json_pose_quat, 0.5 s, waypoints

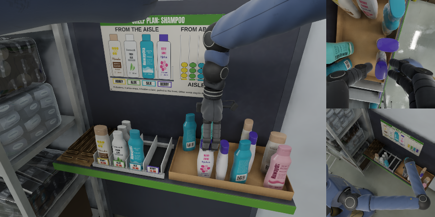R 668 -425 174, 0 0 -100, -99 -15 0, 38, tips 0 -31 176, 15 30 178, -15 30 178. Base. Camera 59 -416 605, 87 23 -45, 24 -97 -2
{"arm": {"position": [0.668, -0.425, 0.174], "rotation": [0.000, 0.758, -0.652, 0.000], "gripper": 0.038, "thumb": [0.000, -0.031, 0.176], "index": [0.015, 0.030, 0.178], "middle": [-0.015, 0.030, 0.178]}, "base": [0.000, 0.000, 0.000]}

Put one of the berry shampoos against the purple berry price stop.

{"arm": {"gripper": 0.030, "thumb": [0.000, -0.027, 0.176], "index": [0.015, 0.025, 0.178], "middle": [-0.015, 0.025, 0.178]}}
